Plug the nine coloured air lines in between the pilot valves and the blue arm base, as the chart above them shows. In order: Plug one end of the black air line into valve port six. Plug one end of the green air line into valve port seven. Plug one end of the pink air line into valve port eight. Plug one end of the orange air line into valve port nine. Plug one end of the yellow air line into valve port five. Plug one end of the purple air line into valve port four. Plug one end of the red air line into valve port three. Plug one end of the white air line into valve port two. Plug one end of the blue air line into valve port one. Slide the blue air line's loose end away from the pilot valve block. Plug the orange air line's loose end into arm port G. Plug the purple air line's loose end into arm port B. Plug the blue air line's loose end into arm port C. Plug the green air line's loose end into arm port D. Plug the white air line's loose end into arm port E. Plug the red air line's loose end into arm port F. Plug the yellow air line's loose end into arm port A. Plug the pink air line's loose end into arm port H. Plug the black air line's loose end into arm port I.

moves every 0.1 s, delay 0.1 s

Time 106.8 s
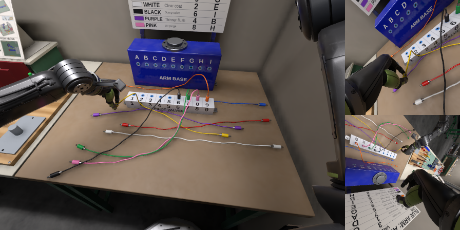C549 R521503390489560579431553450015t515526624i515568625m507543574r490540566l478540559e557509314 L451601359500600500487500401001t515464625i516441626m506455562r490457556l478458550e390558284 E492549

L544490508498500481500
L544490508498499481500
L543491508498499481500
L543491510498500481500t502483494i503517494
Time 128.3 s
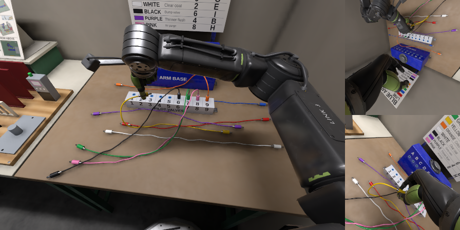C549 R477579349500600500474500596001t514535624i516557625m507545562r490543555l478542551e559548325 L441503379489560579420447529015t515474624i515432625m507456574r490460566l479461559e428505293 E492549

R478499487500481500500
R478499487500480501500
R478499487500480501500
R478499487500481500500
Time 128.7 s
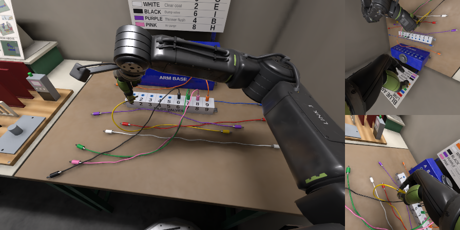C549 R467579343500600500447500585001t514535624i516557625m507545562r490543555l478542551e556549325 L441503379489560579420447529015t515474624i515432625m507456574r490460566l479461559e428505293 E492549

R478499487500481500500
R479500489500481500500
R479503490500481500500
R479510496499481500500
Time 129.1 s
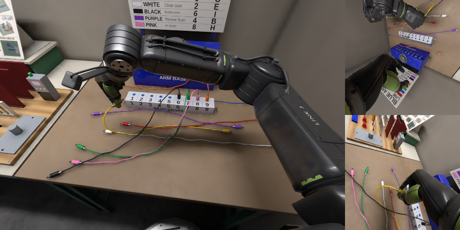C549 R458579339501600500425500566001t514535624i516557625m507545562r490543555l478542551e551550325 L441503379489560579420447529015t515474624i515432625m507456574r490460566l479461559e428505293 E492549

R480519504499481501500
R482527512500481501500
R483532516500480500500
R483535518500480500500
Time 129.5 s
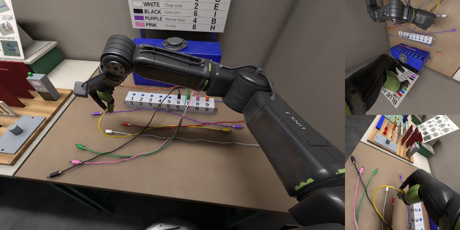C549 R449589342501600499409501542001t514535624i516557625m507545562r490543555l478542551e545556324 L441503379489560579420447529015t515474624i515432625m507456574r490460566l479461559e428505293 E492549

R482536518500481500500e478511494
R483535517500481501500e476503494
R484532517501482501500e472500492
R488529513501486500500e471501491
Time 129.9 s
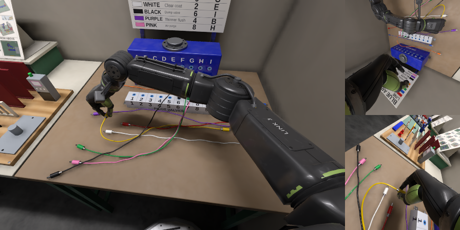C549 R441604349501600499401501515001t514535624i516557625m507545562r490543555l478542551e536561322 L441503379489560579420447529015t515474624i515432625m507456574r490460566l479461559e428506293 E492549

R493524508501491500500e478506491
R498518504e488508494
R501515501500499501500
R502512499
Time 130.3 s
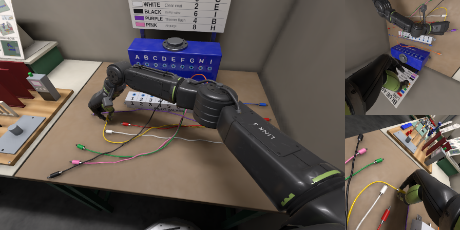C549 R437614353501600500400501504001t514535624i516557625m507545562r490543555l478542551e527563318 L441503379489560579420447529015t515474624i515432625m507456574r490460566l479461559e428506293 E492549

R501508499
R501503499
Rt505527489
hold
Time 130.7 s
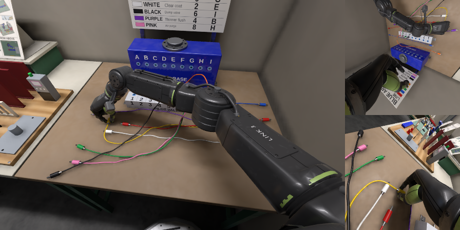C549 R437618353500600499400500504001t514535624i516557625m507545562r490543555l478542551e527565318 L441503379489560579420447529015t515474624i515432625m507456574r490460566l479461559e428506293 E492549

hold
hold
hold
R502499499
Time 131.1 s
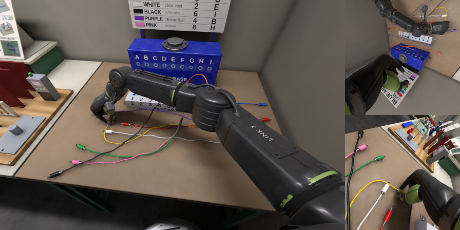C549 R437618353500600500400500504001t515535624i516557625m507545562r490543555l478542551e527565318 L441503379489560579420447529015t515474624i515432625m507456574r490460566l479461559e428506293 E492549

hold
hold
hold
hold
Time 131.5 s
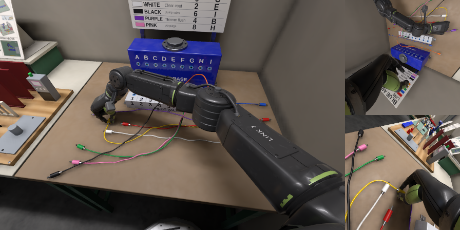C549 R437618353500600500400500504001t515535624i516557625m507545562r490543555l478542551e527565318 L441503379489560579420447529015t515474624i515432625m507456574r490460566l479461559e428506293 E492549

Rt502514495i502487495
Rt499500500i500499500
Rt500498500i500502500
Rt500496500i499504500
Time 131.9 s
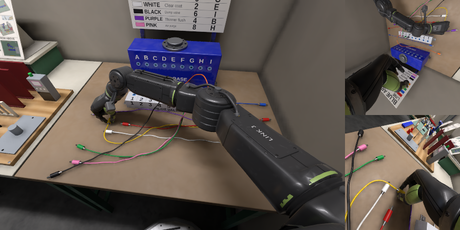C549 R438618353500600500400500504003t515533624i516558625m507545562r490543555l478542551e527565318 L441503379489560579420447529015t515474624i515432625m507456574r490460566l479461559e428506293 E492549

Rt500493500i499508500m500500502r500499502l500499501
Rt500493500i499509500m500497504r500496504l501497503
Rt501496500i500505500m500500506r500499505l500499504
Ri500502500m500498506r500499503l500499503
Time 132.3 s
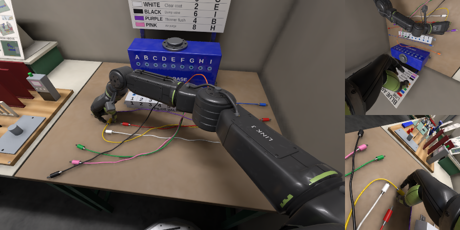C549 R438618353500600500400500504014t514526624i515567625m507543565r490541558l478540553e527565318 L441503379489560579420447529015t515474624i515432625m507456574r490460566l479461559e428506293 E492549

R502496499m499500507r500500506l501499505
R502493499
R501487499r500500505l501500504
R501481499m500501502r500500502
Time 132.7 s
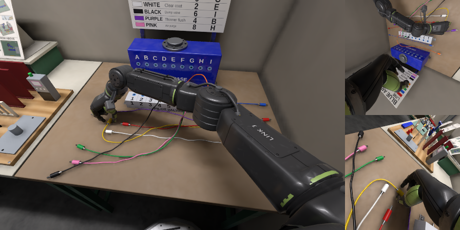C549 R438616353500600499400500504014t515526624i515568625m506543573r490540564l479539558e527565318 L441503379489560579420447529015t515474624i515432625m507456574r490460566l479461559e428506293 E492549

R501473499
R502466499e500480504
R501462499e500473503
R501461499e499473502
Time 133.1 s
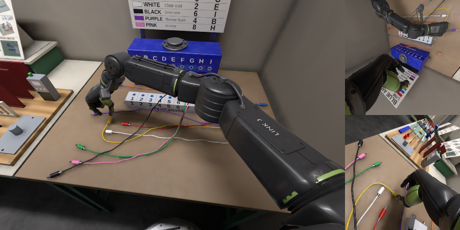C549 R438604353500600500400500504015t515526624i515568625m506544574r490540566l479539559e528559319 L441503379489560579420447529015t515474624i515432625m507456574r490460566l479461559e428506293 E492549

R501466499
R502476499
R501486499
R501494499
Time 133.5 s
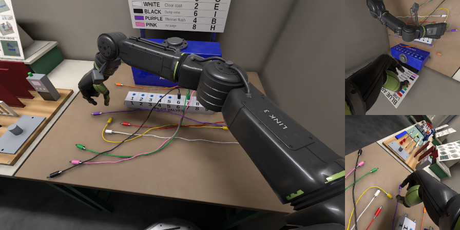C549 R438592353500600500400500504015t515526624i515568625m506544574r490540566l479539560e528550320 L441503379489560579420447529015t515474624i515432625m507456574r490460566l479461559e429505293 E492549

hold
hold
R507493501502498499500
R514486504504496499500
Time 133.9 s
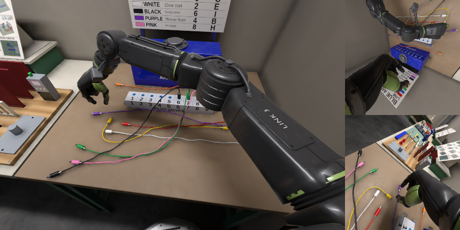C549 R438591353500600500400500503015t515526624i515568625m506544574r490540566l479539560e528549320 L441503379489560579420447529015t515474624i515432625m507456574r490460566l479461559e429505293 E492549

R524475508507494498500
R532467511510492497500e523478506
R536461513511490496500e523471504
R537460513511489496500
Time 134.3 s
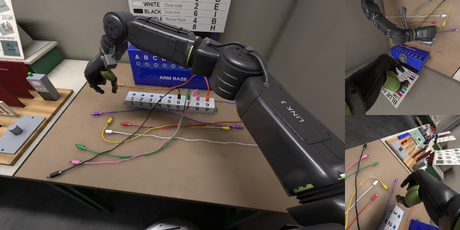C549 R448580358503599512400504493015t515526624i515568625m506544574r490540566l479539560e535543322 L441503379489560579420447529015t515474624i515432625m507456574r490460566l479461559e428505293 E492549

R537460513511489496500
R537461513511489496500 L501501498
R537461514511490496500 L501507497499499499500
R537461514511490496500 L501517494497497498500
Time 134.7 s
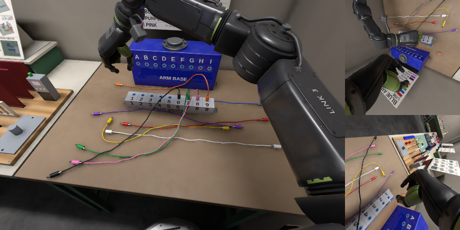C549 R464563365505595530403512479015t515526624i515568625m506544574r490540566l479539560e545533323 L441504379489560579420447529015t515474624i515432625m507456574r490460566l479461559e428506293 E492549

R537461514512489496500 L500532491494495496500e465528503
R537461514512489496500 L500543488492494494500
R537460513511490496500 L499550486490494493500
R538461513511490495500e514481493 L500552485490494493500
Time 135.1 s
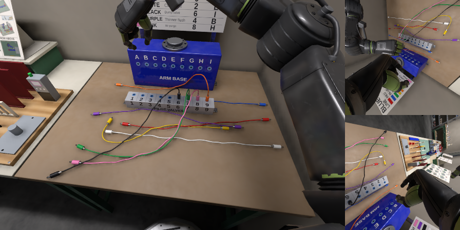C549 R479547372504588547408522467015t515526624i515568625m506544574r490540566l479539560e555526322 L441519375487568572415455527015t515474624i515432625m507456574r490460566l479461559e414517294 E492549

R538461514511490496500e513481492 L500552486490493493500
R538461514511490496500e511483492 L500552486490493493500
R538461514511490496500 L500552486489493493500
R538462514512489496500 L500552486489493493500
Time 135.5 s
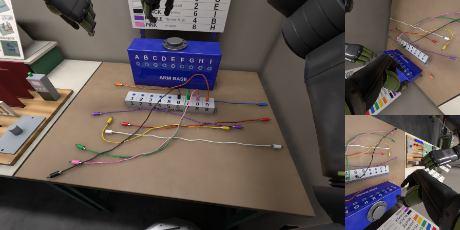C549 R495530379500579561416533458015t515526624i515568625m506544574r490540566l479539560e561518319 L440542368487579560408467524015t515474624i515432625m507456574r490460566l479461559e402533293 E492549

R538462514512489496500 L500552486490493493500
R538462514511490496500e500492495 L499552486490494493500e485530489
R536463513511490496500e495481490 L499552486490494493500e486528488
R533467512510491496500e492476486 L499552487490493493500
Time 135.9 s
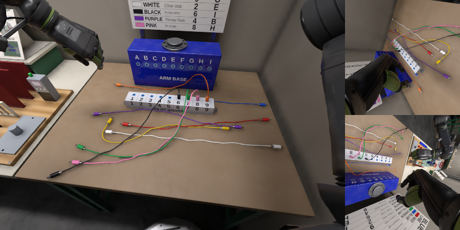C549 R511514386493568573425545452015t515526624i515568625m506544574r490540566l479539560e564513316 L440565362490588546404480518015t515474624i515432625m507456574r490460566l479461559e394548289 E492549

R527472509509493497500e489481489 L499553486490493493500
R517482505506495498500 L499551486490493493500
R508492502 L498552487490493493500
R503497500501500499500 L498551488491494494500
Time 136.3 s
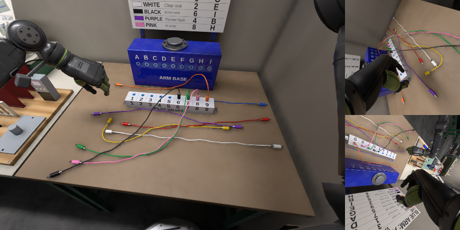C549 R520503390488559580431553450015t515526624i515568625m506544574r490540566l479539560e561505312 L440588357496595531401492510015t515474624i515432625m507456574r490460566l479461559e389559283 E492549

L499547489492495495500
L500540492495496497500
L500528495497498498500
L501516497
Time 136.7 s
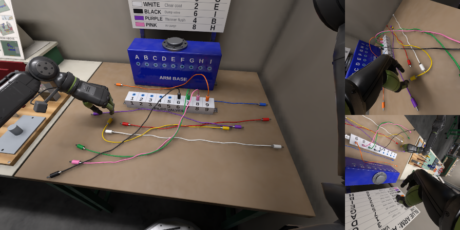C549 R520503390489559580432554450015t515526624i515568625m506544574r490540566l479539560e560504311 L439608352500598521400499503015t515474624i515432625m507456574r490460566l479461559e388569278 E492549

L501507499500500500500
hold
hold
L501498499
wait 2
L501498500
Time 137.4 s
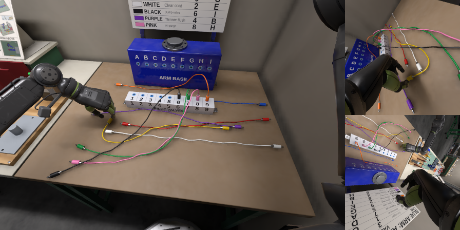C549 R520503390489559580432554451015t515526624i515568625m506544574r490540566l479539560e560504311 L439611352500598521400500503015t515474624i515432625m507456574r490460566l479461559e388572278 E492549

R500500498 L501497500
hold
hold
hold
L500500499504501500500
